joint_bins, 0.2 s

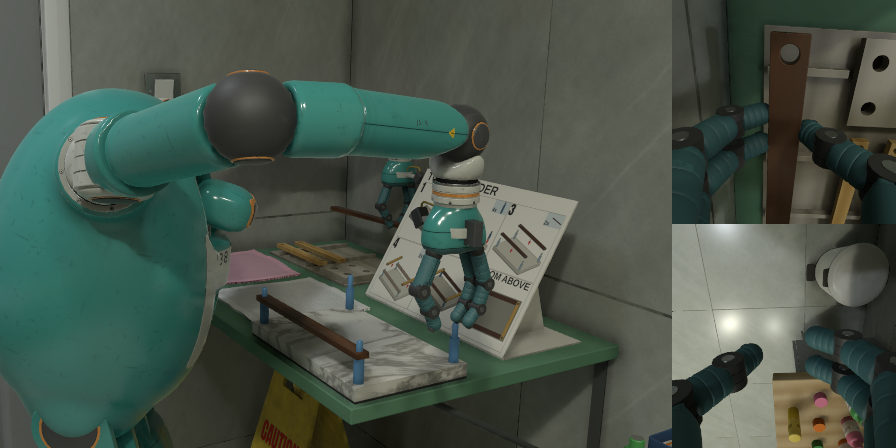R joints 98 80 -86 100 104 -83 10, 460 -320 178, 1 0 -100, 87 50 1, 29, tips 0 -24 145, 12 23 146, -12 23 146. L joints 72 75 -61 53 92 -90 25, 506 563 119, -1 2 -100, -86 -51 0, 16, tips 0 17 144, 12 -16 146, -12 -16 146. Torso joints 484. Base. Camera 252 -1317 507, 6 98 -21, 100 -5 3

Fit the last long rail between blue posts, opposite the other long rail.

129 129 128 129 128 128 128 60 128 128 128 128 128 128 128 128 128 146 139 123 146 131 112 140 4 128 128 128 128 128 128 128 128 128 127 128 128 128
